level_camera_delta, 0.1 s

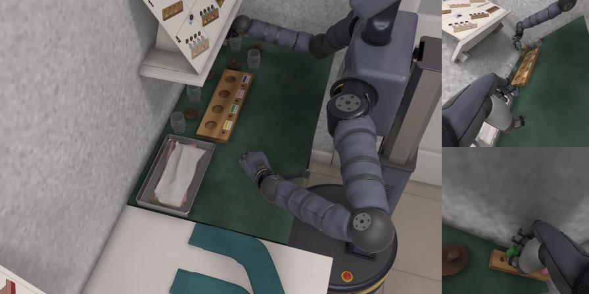R -111 1306 1542, -22 97 13, -84 -26 48, 11, tips 16 33 124, 23 60 125, 6 59 125, -10 42 56, -22 42 51. L 54 1216 848, -11 94 33, 29 35 -89, 40, tips 15 -19 124, 21 -74 125, 4 -74 126, -13 -75 122, -28 -77 110. Base. Camera 1372, -4 79 61, 100 5 0

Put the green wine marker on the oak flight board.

R500491500500500500489t501511497i499495498m500493497r500501500l500500501 L500500500500500500499t500499500m500500500l500500500
